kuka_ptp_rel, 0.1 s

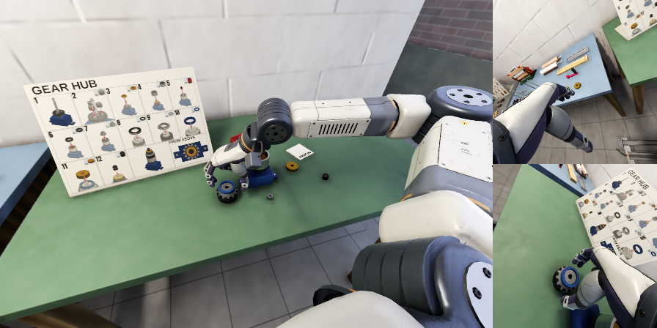R joints 116 74 -115 129 85 -50 17, 452 -226 899, 0 0 -100, 77 64 0, 71, tips 15 4 124, 24 89 125, 6 90 125, -10 40 65, -21 39 58. L joints -49 83 95 110 93 -99 13, 376 499 1089, 0 0 -100, -100 0 0, 96, tips 15 12 123, 21 -106 124, 4 -106 125, -13 -107 122, -28 -104 102. Torso joints 571. Base. Head -36 41. Camera 119 -49 1291, 62 -44 -65, -58 -81 0

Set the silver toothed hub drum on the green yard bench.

R: PTP_REL {A1 1.49, A2 1.54, A3 1.76, A4 -1.56, A5 3.79, A6 -2.85, A7 -3.61}
